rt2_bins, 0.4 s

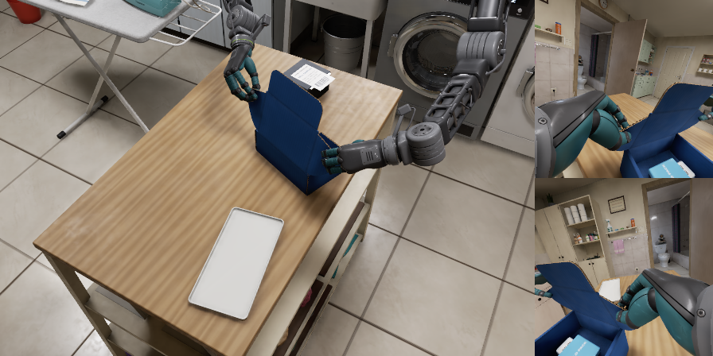R 515 -220 1008, 36 66 -66, 93 -30 21, 0, tips 16 39 124, 21 54 126, 4 53 124, -13 49 121. L 641 38 1007, -29 -69 -66, -81 54 -21, 0, tips 16 -41 123, 20 -58 124, 4 -53 125, -13 -53 122. Base. Camera 1414 237 1837, -59 -28 -76, -41 91 -1

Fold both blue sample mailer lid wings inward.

0 119 132 123 120 115 132 255 129 138 122 127 122 125 128 125 127 129 125 127 118 132 123 122 112 125 255 129 123 125 128 131 126 129 132 125 129 132 126 128 128 128
